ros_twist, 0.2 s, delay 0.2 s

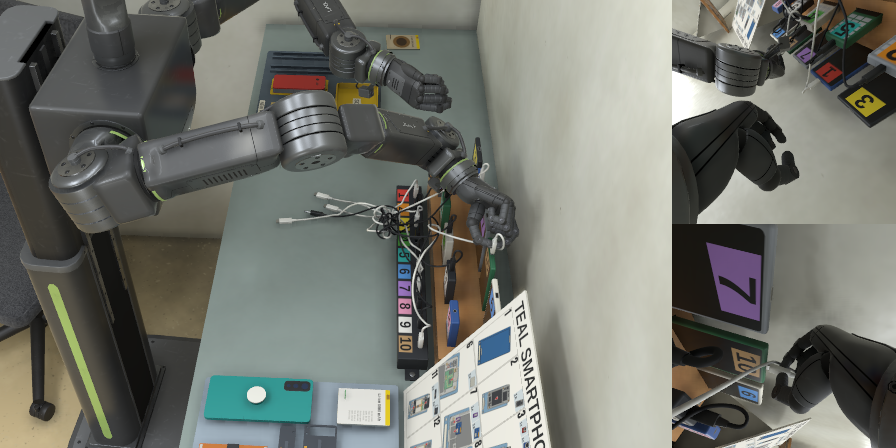R 655 -97 178, 8 -86 -50, 100 4 9, 0, tips 14 31 90, 16 45 92, 6 37 54, -8 36 49, -18 34 44. L 575 192 263, 96 23 -14, -23 97 -1, 6, tips 14 -26 90, 15 -53 92, 5 -37 62, -9 -34 55, -18 -32 50. Base. Camera 492 -991 1109, -7 70 -71, 99 11 0

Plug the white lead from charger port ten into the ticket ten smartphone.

right_twist: {linear: {x: 0.000, y: 0.000, z: 0.000}, angular: {x: 0.00, y: 0.00, z: 0.00}}
right_gripper: {position: 0.000}
right_thumb: {thumb_x: 0.000, thumb_y: 0.000, thumb_z: 0.000}
right_index: {index_x: 0.000, index_y: 0.000, index_z: 0.000}
right_middle: {middle_x: 0.000, middle_y: 0.000, middle_z: 0.000}
right_ring: {ring_x: 0.000, ring_y: 0.000, ring_z: 0.000}
right_little: {little_x: 0.000, little_y: 0.000, little_z: 0.000}
left_twist: {linear: {x: -0.002, y: 0.000, z: 0.001}, angular: {x: 0.00, y: 0.00, z: 0.00}}
left_gripper: {position: 0.006}
left_thumb: {thumb_x: 0.000, thumb_y: 0.000, thumb_z: 0.000}
left_index: {index_x: 0.000, index_y: 0.000, index_z: 0.000}
left_middle: {middle_x: 0.000, middle_y: 0.000, middle_z: 0.000}
left_ring: {ring_x: 0.000, ring_y: 0.000, ring_z: 0.000}
left_little: {little_x: 0.000, little_y: 0.000, little_z: 0.000}
cmd_vel: {linear: {x: 0.000, y: 0.000}, angular: {z: 0.00}}
